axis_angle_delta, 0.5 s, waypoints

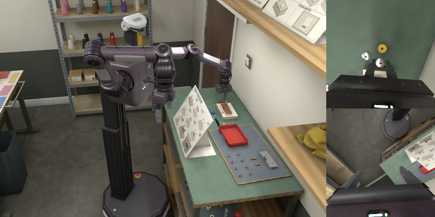R 396 -346 497, 0 0 -100, 0 100 0, 110. L 467 613 44, 0 0 -100, 86 51 -1, 28. Base. Camera 830 -1355 1238, -33 77 -55, 92 39 -1

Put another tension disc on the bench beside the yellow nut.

right position: -0.1 0.0 0.0; rotation: 0.71 -0.69 -0.15 0.1
left position: 0.0 0.1 -3.1; rotation: 0.31 0.01 -0.95 0.7; gripper: 4.0
base: 0.0 0.0 0.0
